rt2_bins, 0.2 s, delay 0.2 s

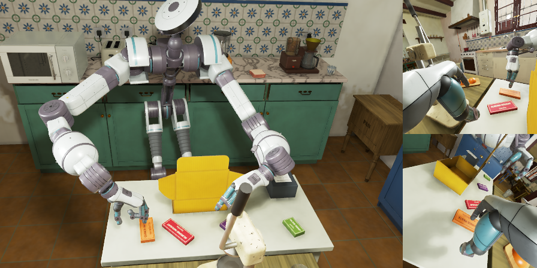R 788 -313 65, 8 -4 -100, 16 99 -3, 50, tips 22 10 153, 22 106 154, 8 55 93. L 913 16 202, -14 -52 -84, -61 71 -34, 48, tips 21 -11 153, 22 -105 154, 8 -54 93. Base. Camera 1706 -341 1034, -81 26 -53, 28 96 4

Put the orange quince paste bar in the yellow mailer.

0 131 140 127 135 156 126 148 128 128 128 128 128 128 128 128 128 122 144 96 140 149 120 153 128 128 128 128 128 128 128 128 128 128 128 128
